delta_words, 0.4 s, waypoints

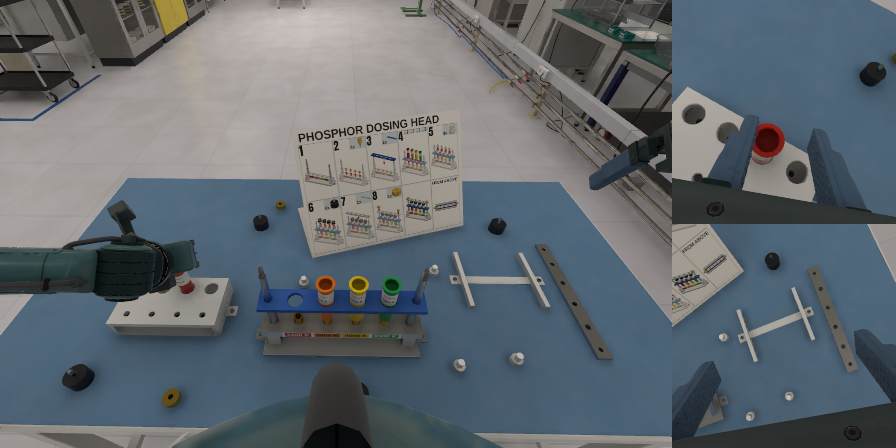R 400 246 321, 9 87 49, 99 0 -17, 110. L -301 459 377, -20 71 68, 96 -1 30, 42. Base. Head 0 45. Camera 611, 0 70 71, 100 0 0

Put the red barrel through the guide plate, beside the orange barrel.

L left 13 down 6 away 3 ccw 2 B500500500
